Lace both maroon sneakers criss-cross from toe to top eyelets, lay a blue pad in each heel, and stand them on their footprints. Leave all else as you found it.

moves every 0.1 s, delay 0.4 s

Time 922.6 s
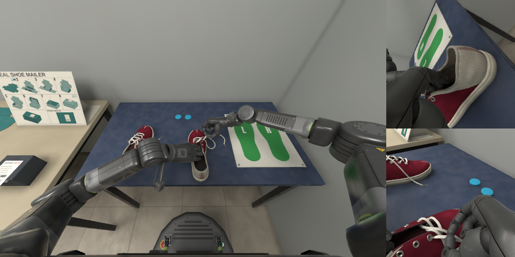C549 R517631349456582463435499576000t518539607i519551609m507544568r490541560l478541555e608569296 L494635320496591542401500489096t515512623i521395624m504394625r488393621l472396602e404611270 E500546

R500503496493510502500 Lm501500501
R502503495491513501500 Ll499500500
R502502496491515500500 L500499499
R501501496491516498500
R500501495493516496500e497466508
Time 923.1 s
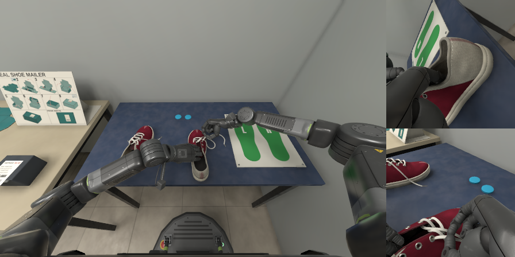C549 R516632348451579462439501579000t518539607i519551609m507544568r490541560l478541555e608570296 L494639322496591542401501489096t515512623i521395624m504394625r488393621l472395602e404611268 E500546

R498500495496514494500e489454513
R498500494500510492500e480449516
R497498496505501492500e478460514 Lm499500499
R495498496509494492500e483473509
R494499497511490491500e481478510
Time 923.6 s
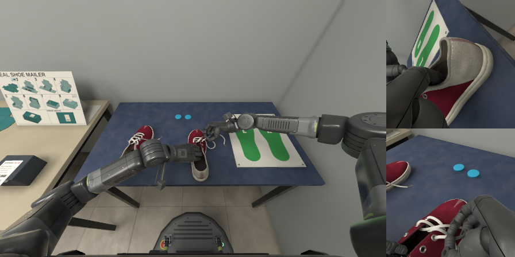C549 R517633346444575465462514591000t518539607i519551609m507544568r490541560l478541555e609562297 L494639322496591542401501489096t515512623i521395624m505394626r488393621l471395602e404611268 E500546

R494499496512488490500e491494505
R494498497512489490500e502509500
R495498498511490491500e508514497
R497497499510491492500e503509499 Lm500500501l501501500
R498498498507493494500
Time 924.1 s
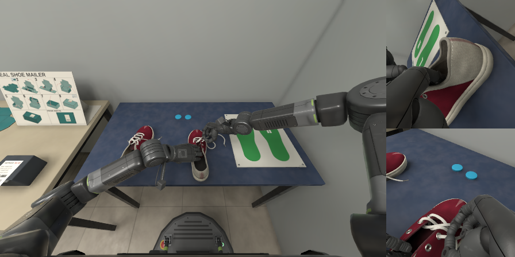C549 R515633345456586473459508591000t518539607i519551609m507544568r490541560l478541555e600544302 L494639322496591542401501489096t515512623i521395624m504394625r488393621l471395602e404611268 E500546

R498498498504496497500
Lm501501500l500499500
hold
hold
hold
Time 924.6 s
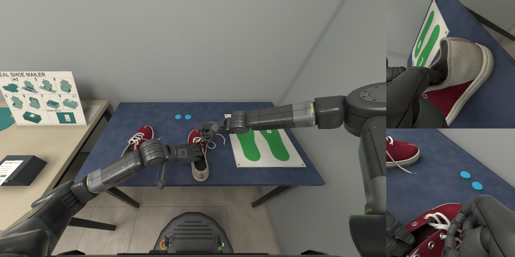C549 R514633344471594482447500585000t518539607i519551609m507544568r490541560l478541555e601547302 L494639322496591542401501489096t515512623i521395624m504393626r488393621l472396602e404611269 E500546

hold
Rt500502499i501498498
Rt500499499i500502499m500500502r500500502l500500501
Rt500495499i499508499m499500505l500500502
Rt500493500i499510500m499500506
Ri499508500m500500502r500500502l500500502
Rm500500502 Lm499500500
R502495500r500500502e505501497
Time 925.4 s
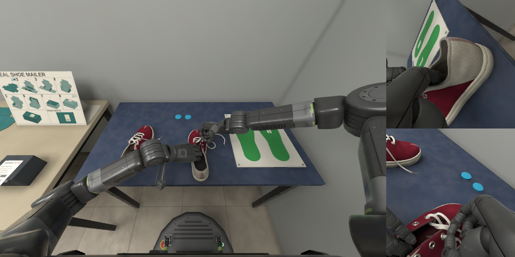C549 R514633344472594482446500584000t518539606i519552608m507544568r490541561l478541555e601547302 L494639322496591542401501489096t515512623i521395624m504394625r488393621l472395602e404611268 E500546

R506487503r500500502l500500501e508498495
R512480505501497499500e511493492
R517476506503491497500r500499502l501499502e515493489 Lm500499500
R521476507505486495500e515498489
R523479506506482494500l501499501e515502489
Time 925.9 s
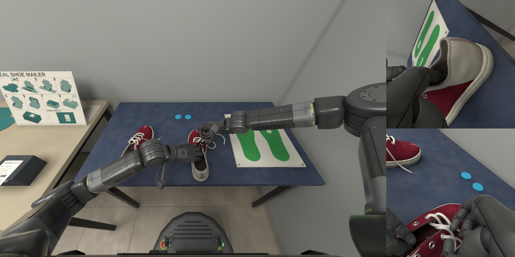C549 R514633344472594482446500584006t518532606i518562608m506544574r490541564l478541558e601547302 L494639322496591542401501489096t515512623i521395624m504394625r488393621l472395602e404611268 E500546

R523480506506481494500 Lm501500500
R523480506506481494500
R522481506506481494500
R521481506507482494500
R518484505506485495500
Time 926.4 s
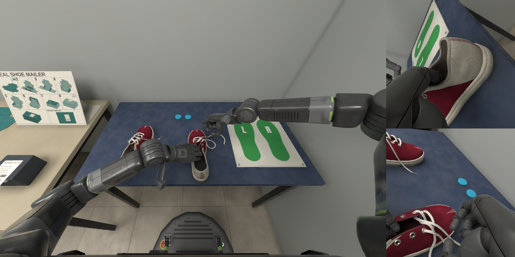C549 R523623348480597484433498574006t518532606i518562608m506544574r490540566l479539560e608546297 L494639322496591542401501489096t515512623i521395624m504393625r488393621l472395602e404611269 E500546

R514488504504489496500
R508492502502493497500
hold
hold
hold
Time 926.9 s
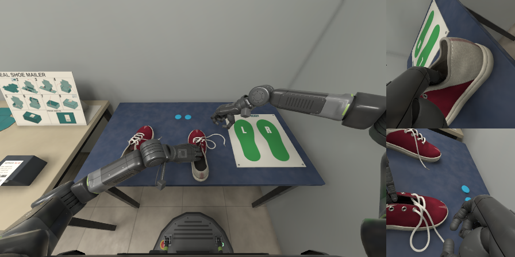C549 R534614352493599491414499551006t518532606i518562608m506544574r490540566l479539560e613548293 L494639322496591542401501489096t515512623i521395624m504393625r488393621l472395602e404612268 E500546

hold
R500499499 L500494497
L500489495m500501500
L500486493
L500485493
L500482492
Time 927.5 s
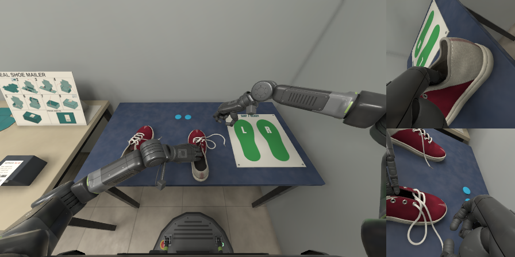C549 R536613353496600492411500546006t518532606i518562608m506544574r490540566l479539560e613548293 L494639322496591542401501489096t515512623i521395624m504393625r488393621l472395602e404612268 E500546

L500478493
L500468497498499500500
L499461505495496499500
L497469521490493498500
L494482537486490496500
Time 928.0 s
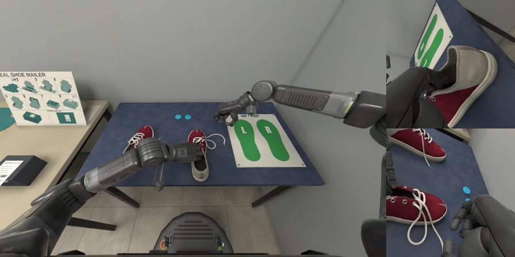C549 R536613353496600492411500546006t518532606i518562608m506544574r490540566l479539560e613548293 L494632319496591542401501489096t515512623i521395624m504394625r488393621l472395602e404610270 E500546

L493490545485488495500
L492492547485487495500
L493492546485488496500
L492492546485488496500
L493492545485488496500
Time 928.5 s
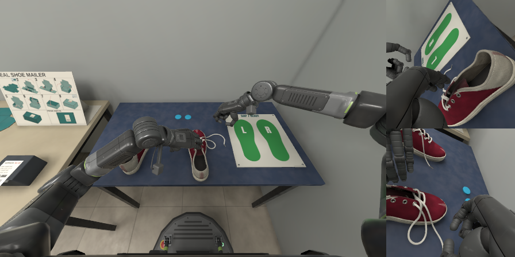C549 R536613353496600492411500546006t518532606i518562608m506544574r490540566l479539560e613548293 L493619326496595530402502481096t515512623i521395624m504394625r488393621l472395602e407605280 E500546

L493494540487489496500
L495495531490492497500
L496496520494494498500
L498497509
hold
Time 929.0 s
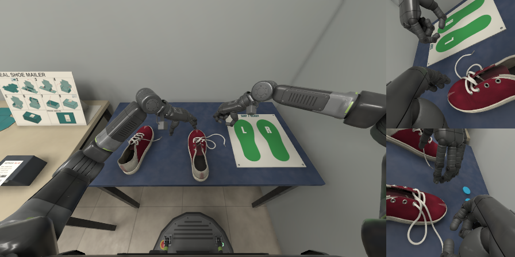C549 R536613352496600492411500546006t518532606i518562608m506544574r490540566l479539560e613548293 L489616348500600503408501460096t515512623i521395624m504394625r488393621l472395602e415598290 E500546

hold
L499499499500500500500
hold
hold
hold
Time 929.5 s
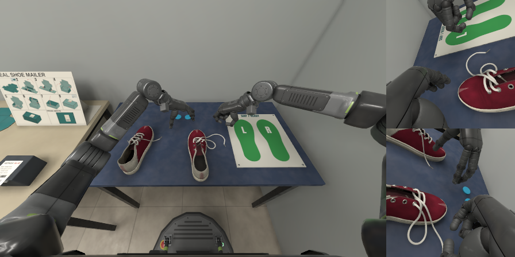C549 R536613352496600492411500546006t518532606i518562608m506544574r490540566l479539560e613548293 L488614357504600492412499452096t515512623i521395624m504394625r488393621l472395602e419595295 E500546

Li498500500m500512501r500506501l500501501
Li496500499m500543488r500532498l501518507
Li495500499m501558464r501561475l505549501
Lm502544455r502557449l507563474
Li498497499m502520465r502532452l505544454
Lr501507473l502516458
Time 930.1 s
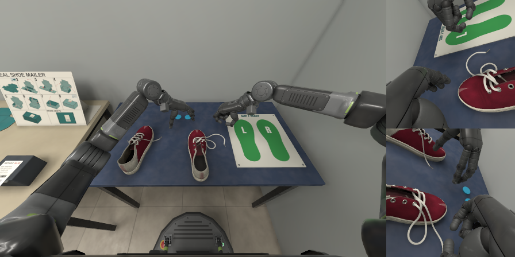C549 R536613352496600492411500546006t518532606i518562608m506544574r490540566l479539560e613548293 L488614357504600492412499452096t515512623i521394624m504397626r488395622l472396602e419595295 E500546

Lm500502493l500500481
Lm500500495r500500498l500500494
Lr500499495l500500498
L500499499500499500500t500491502i500503501
L502500497500496500500t500486502i500509502
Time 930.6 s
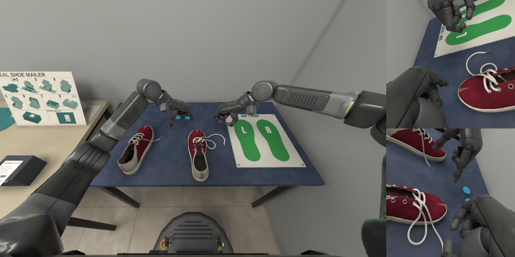C549 R536613352496600492411500546006t518532606i518562608m506544574r490540566l479539560e613548293 L488614357504600492412499452072t515513623i516396624m506456579r490460571l479462566e419595295 E500546

L505501494501492501500t500485500i499511502
L507503491501487502500t500488495i500512500
L509504489500483502500t500490489i500511494
L510505488500481502500t501489484i500510490
L510505488500481502500t501491487i501511483
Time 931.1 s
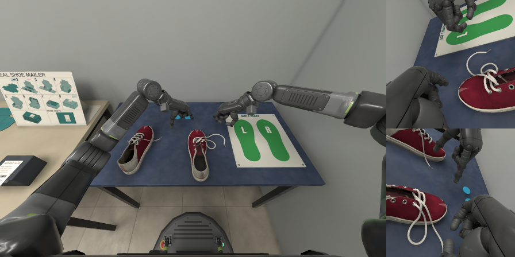C549 R536613352496600492411500546006t518532606i518562608m506544574r490540566l479539560e613548293 L488615357504600492413499450063t515505624i516398625m506456574r490460566l478461560e419595294 E500546

L511506488500481502500t501488492i501510487
L511505488500480503500t501489497i501510492
L511505488500480503500t501490499i501510498
L511504488501480502500t500492499i501512500
L510505488501480502500t500495500i501512501
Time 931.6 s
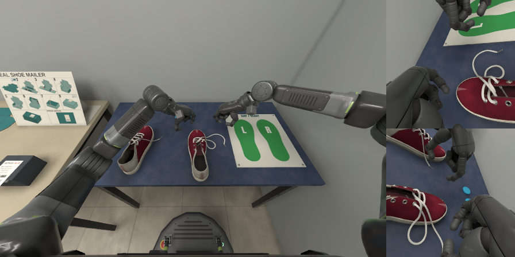C549 R536613352496600492411500546006t518532606i518562608m506544574r490540566l479539560e613548293 L493617352502600494431497428033t516486610i516418615m506456574r490460566l478461560e420599292 E500546

L510505488500481503500t500496500i500505500
L510505488500481503500t501495500i501504500
L511505488500480502500t500504500i501503499l501500499e518502504
L511505488501480502500t500502499i501506498m500500497r500500497l501500497e515496507
L510504489501480502500t500499500i500501500m500500501r500501500l501500500e514492509
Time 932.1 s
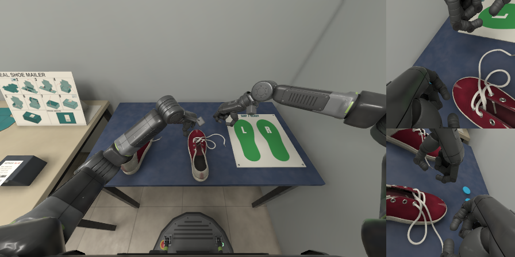C549 R536613352496600492411500546006t518532606i518562608m506544574r490540566l479539560e613548293 L498620347500600495460495409011t517472606i517436608m506456574r490460566l478461560e426604291 E500546

L510505488500481502500m500500501r500500501l500500501e516492509
L509509489500482502500t500496500e516493508
L506515491500486502500t500499499i500501499l500500499e511496505
L503521494500491501500t500498500i500499500l501500500e505501500
L500522496500496501500t500499500l501500500
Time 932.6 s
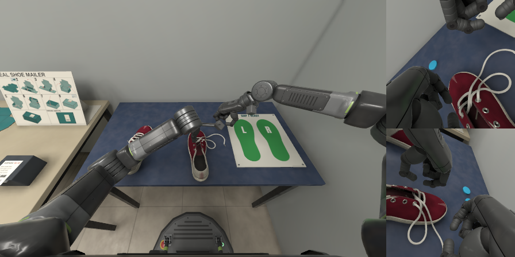C549 R536612352496600492411500546006t518532606i518562608m506544574r490540566l479539560e613548293 L504623341498600495493495400007t517471606i519442607m506456572r490460564l479461558e434604293 E500546

L499519497
L499511498
hold
hold
L499499499
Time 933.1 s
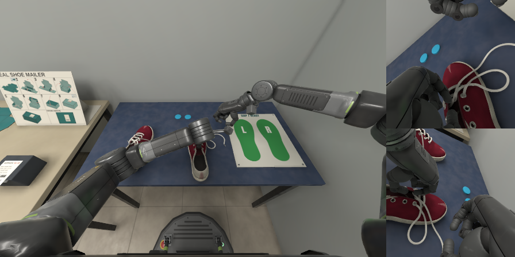C549 R536612352496600492411500546006t518532606i518562608m506544574r490540566l479539560e613548293 L507631338496600494514495401004t517467606i518440608m506456574r490460566l479461559e438603295 E500546

L498501499
L498504498500499499500
L499506498
L499506498
L499504498499500500500
Li499500500
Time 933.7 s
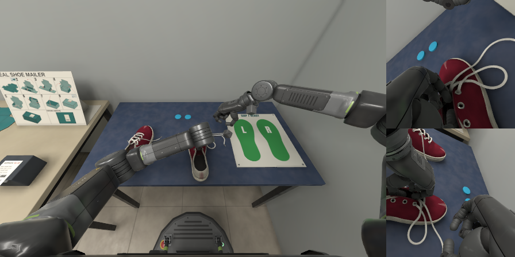C549 R536612352496600492411500546006t518532606i518562608m506544574r490540566l479539560e613548293 L507635337496600494514495401004t517466606i518439608m506456574r490460566l479461560e438604293 E500546

Lm500501501
hold
Lm500501502
Lt500496500i500505500m500500501
hold
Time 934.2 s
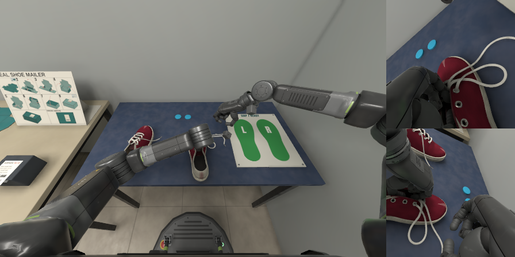C549 R536612352496600492411500546006t518532606i518562608m506544574r490540566l479539560e613548293 L507636337497600494515494401004t517466606i518439608m506456573r490460566l479461560e438605293 E500546

Lt500496500i501505500
Li501505500
Li501505500
Lt500499500i500505500
Lt500497500i500505499
Lt500496500i501505499
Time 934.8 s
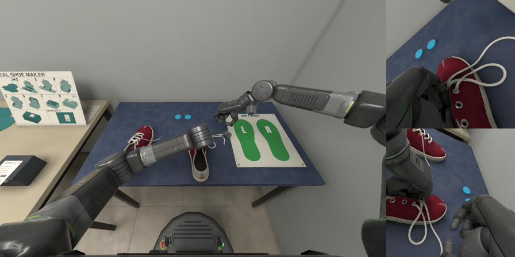C549 R536612352496600492411500546006t518532606i518562608m506544574r490540566l479539560e613548293 L507636337497600494515494401000t518462606i519444608m507457572r490460566l479461560e438605293 E500546

Lt500495500
Lt500499499i500502498
Lt500496497i500505496m500500501r500500498l500500499
Lt501495496i501506495m500500497r500500497l500500497
L499499499
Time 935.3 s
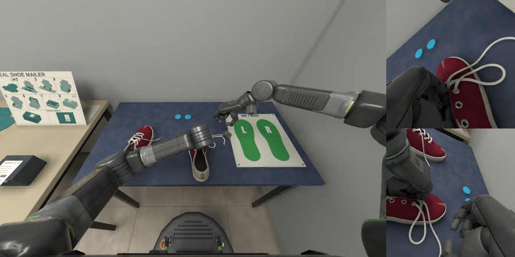C549 R536612352496600492411500546006t518532606i518562608m506544574r490540566l479539560e613548293 L507636337497600493515494401000t517461607i519449609m507457572r490460566l479461560e438605293 E500546

L499494499m500500497r500500497l501500497
L499488500m500500497r500500497
L499484501m500500497l500500498
L499485502m500500497r500500497l500500498
Ll500499498
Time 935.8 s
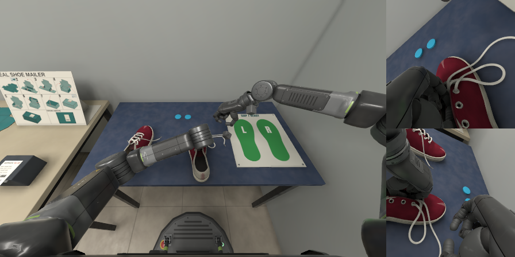C549 R536612352496600492411500546006t518532606i518562608m506544574r490540566l479539560e613548293 L507637337497600493515494401000t518461607i519449608m507457570r490460563l479461557e438605293 E500546

Lt500496498i501505497m500499499r500499498
Lm500499500
Li500504497m500500501r500499500l500500501
L498498499500500501500m500500502
L495495498500500502500r500499501e498493505
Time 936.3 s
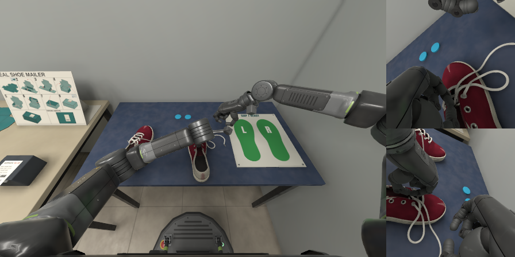C549 R536612352496600492411500546006t518532606i518562608m506544574r490540566l479539560e613548293 L507631338497600493515494401000t518461607i520449609m507456566r490460559l479460553e439603294 E500546

L491490498500499504500e496487509
L486488498501498509500e497480513
L482487498500497513500e499475515
L479487498500496516500e499468518
L477486498500496516500e496451524
L475485496501496514500e490443524
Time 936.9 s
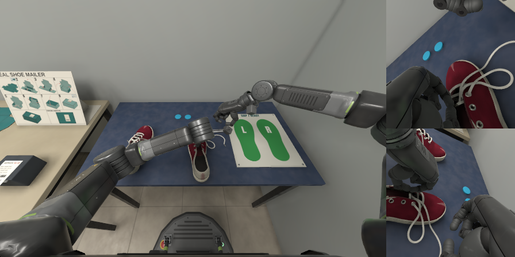C549 R536612352496600492411500546006t518532606i518562608m506544574r490540566l479539560e613548293 L504629337493599493516494401000t517461607i519448608m507456567r490458560l479460554e438601296 E500546

L471482495500496510500e486445518
L471481492500496505500i501505497e481458509
L471480490e477464504
L471479489500498500500e474465501
L470479490499498500500e475462499
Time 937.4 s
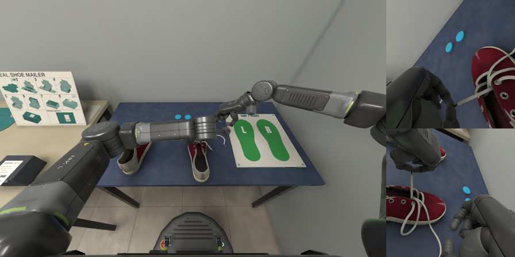C549 R536613352496600492411500546006t518532606i518562608m506544574r490540566l479539560e613548293 L492623336469595493523500403000t517461607i519448608m507456567r490458560l479460554e435582305 E500546

L470479490499498500500e475462496
L470479490499498500500e475462493
L471479490500498500500e477462491
L471479490500497500500e476460488
L470479489e476461485
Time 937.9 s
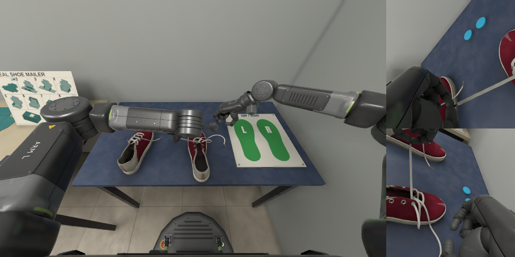C549 R536612352496600492411500546006t518532606i518562608m506544574r490540566l479539560e613548293 L478613331467594491527501404000t517461607i519449608m507456567r490458560l479460554e424562307 E500546

L471479490500498500500e477462484
L475483491e480467483
L479484493e486472484
L482487494499499500500e488476485
L485490495e492480487
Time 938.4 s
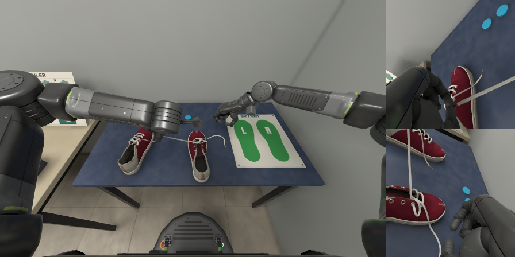C549 R536613353496600492411500546006t518532606i518562608m506544574r490540566l479539560e613548293 L464604327467594490530500405000t517461607i519449608m507456567r490458560l479460554e411543302 E500546

L491493497e495485491
Le499495497
hold
hold
hold
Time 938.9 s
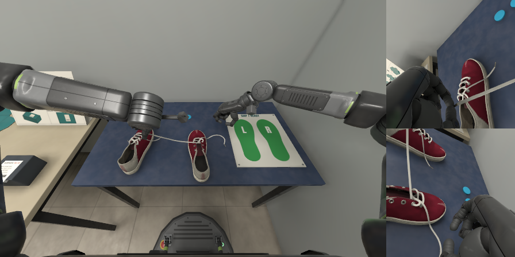C549 R536612352496600492411500546006t518532606i518562608m506544574r490540566l479539560e613548293 L455597323467594489532500405000t517461607i519449608m507456567r490458560l479460554e404529294 E500546

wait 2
L497497498
L494495497
L492494497
L492495497
L493495497
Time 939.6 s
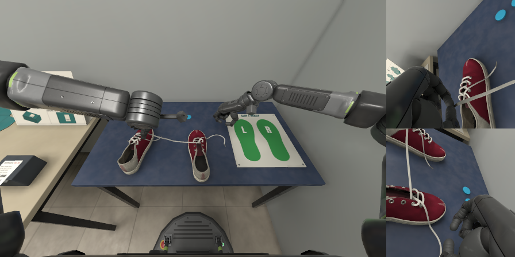C549 R536612352496600492411500546006t518532606i518562608m506544574r490540566l479539560e613548293 L454597323467594489532500405000t517461607i519449608m507456567r490458560l479460554e403527293 E500546

L494495497501500501500
L496496497
hold
hold
hold
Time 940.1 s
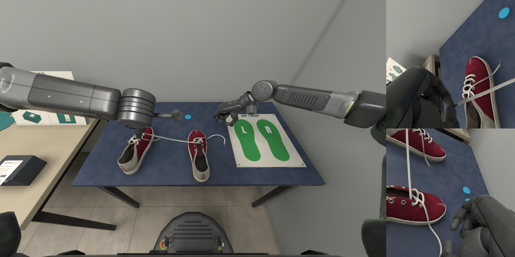C549 R536612352496600492411500546006t518532606i518562608m506544574r490540566l479539560e613548293 L451594322467594489532500405000t517461607i519449608m507456567r490458560l479460554e400527291 E500546

L506512501500500498500
L514526504501500496500
L521540506501500494500e516521519
L525546507502500493500e520525521
L526551506502500492500e520531520
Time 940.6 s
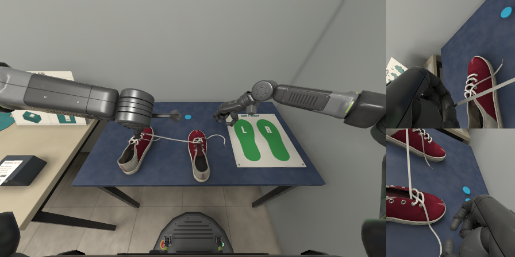C549 R536612352496600492411500546006t518532606i518562608m506544574r490540566l479539560e613548293 L450594322467594490532501405000t517461607i519449608m507456567r490458560l479460554e399526290 E500546

L521551504502500493500e517533517
Re500499500 L504550499502499495500e503534508
L488545494502496496500e493529500
L482535488502489497500t500495498
L487526485502483497500m500500499r499500499l500499499
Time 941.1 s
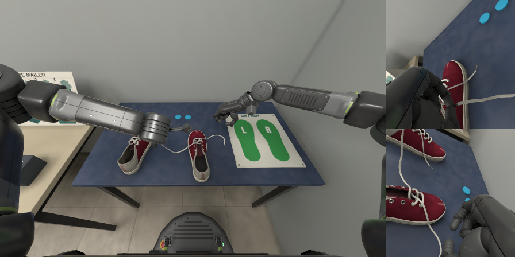C549 R536612352496600492411500546006t518532606i518562608m506544574r490540566l479539560e613548293 L462616325477597491532499405000t517461607i519449608m507456567r490458560l479460554e407537299 E500546

L494517485502480497500t500496498
L498512487502479497500m499500500l501500500
L500510488503480497500m500500501r500500501e508515504
L502508488503480497500
L503508488503480497500l500500501
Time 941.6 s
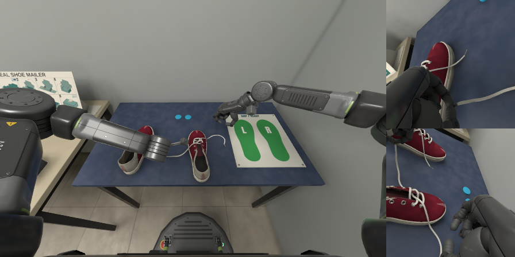C549 R536613353496600492411500546006t518532606i518562608m506544574r490540566l479539560e613547293 L458635322484598491548500412000t517461607i519448609m507456567r490458560l478459554e407552301 E500546

L504507488503479497500
L505509487504480496500
L506510486506482495500
L510516484509486493500
L514520482513491492500e511524500
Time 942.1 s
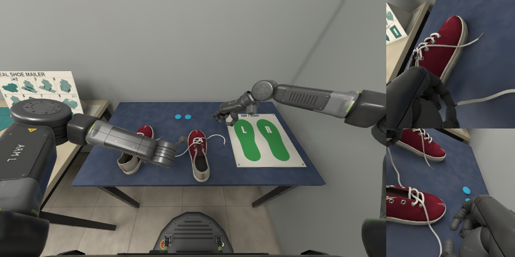C549 R536612352496600492411500546006t518532606i518562608m506544574r490540566l479539560e613547293 L459640316493599492575500434000t517461607i519448609m507456567r490458560l479460555e410560302 E500546

L512519486515496491500e507523497
L507514490515499492500e495531489
L502509489511500494500e490534484
L500507486i501504497e492530485
L500503489502500499500t500499499i500501498m500500502r500501501l501501501e497516491
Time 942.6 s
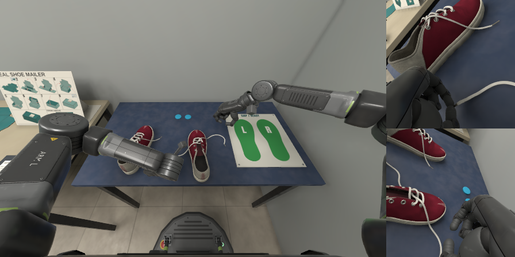C549 R536612352496600492411500546006t518532606i518562608m506544574r490540566l479539560e613547293 L465648309504600507589500454000t517461607i519448609m507456567r490458560l478460555e414571302 E500546

Lt500503499i499495499m499500505r500500502l500500502e499507496
Lt500507500i499491499m499500505r500499503l500500503
Li499491500m500500505r500499503
Lm500500502r500500502
Lm500500501l500500501
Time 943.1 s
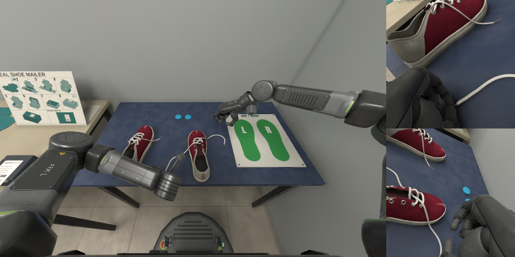C549 R536612353496600492411500546006t518532606i518562608m506544574r490540566l479539560e613548293 L467652305510598519589500455000t517461606i519448608m507456569r490459561l479460555e412585297 E500546

Lr500501501
hold
Lr500501501l501501501
Lr500501501
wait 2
L499486500500504500500
L499474500500508500500
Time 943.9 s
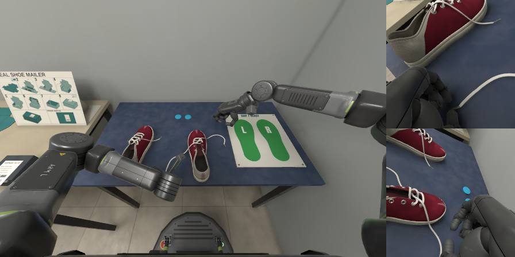C549 R536612353496600492411500546006t518532606i518562608m506544574r490540566l479539560e613547293 L467652305510598519589500455005t517468607i518438608m506456574r490460566l479461559e412585297 E500546

L499471500501513500500
L499476500501518500500e488474503
L499480501500521500500
L500481504500521500500
L500484507500521501500
L501487510501521501500e484474495
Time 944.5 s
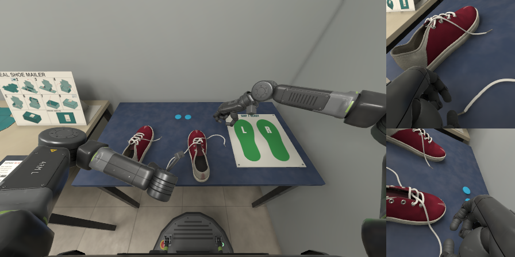C549 R536612353496600492411500546006t518532606i518562608m506544574r490540566l479539560e613547293 L467644305513597518583500444006t517468607i518438608m506456574r490460566l479461559e409580297 E500546

L502490513501521502500
L502491515500520502500
L502491517500520502500
L502491517500521501500e483478488
L503491517501521501500e485478489
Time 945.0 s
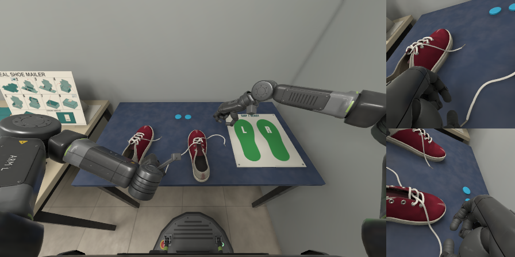C549 R536612353496600492411500546006t518532606i518562608m506544574r490540566l479539560e613547293 L467636308517598513557501418006t517468607i518438608m506456574r490460566l479461559e401567296 E500546

L502492517501521501500e486481488
L502492517501521502500e487482489
L503491517500521502500
L503491517500521501500e489491488
L503491517501521501500e489496488
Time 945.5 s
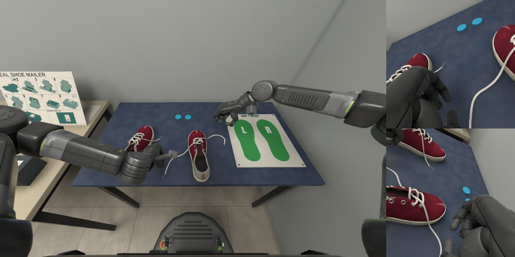C549 R536613353496600492411500546006t518532606i518562608m506544574r490540566l479539560e613548293 L468632317518598507524503403006t517468607i518438608m506456574r490460566l479461559e394556292 E500546

L502491516501520501500e492492491
L503491516501521502500e496489495
L503492516500521502500e498491497
L503492516500521502500e500489499
L503491516500521501500e503488501
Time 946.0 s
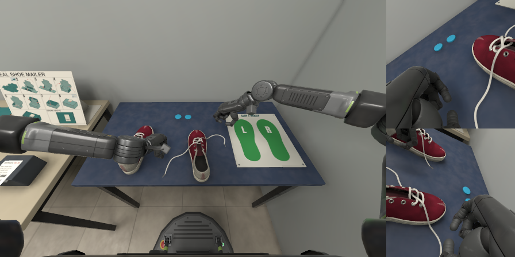C549 R536612352496600492411500546006t518532606i518562608m506544574r490540566l479539560e613547293 L470628325516599501488504401006t517468607i518438608m506456574r490460566l479461559e388549286 E500546

L503492516501521502500e506490504
L503492516501521502500e506493505
L503492516501521502500e507494506
L503491517501521502500e506499506
L503491516501521502500e506507507
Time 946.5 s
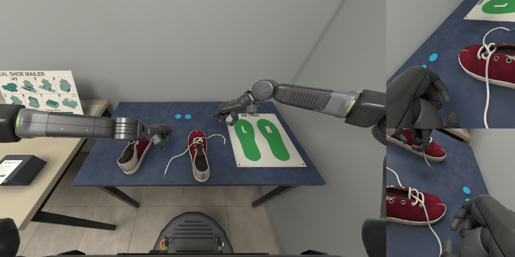C549 R536612352496600492411500546006t518532606i518562608m506544574r490540566l479539560e613547293 L471624334513599496453502412006t517468607i518438608m506456574r490460566l479461559e388543285 E500546

L503493515500520502500e506513508
L503493514500519501500e508512509
L503494510500515500500
L502495505501510500500
L501497502501507500500
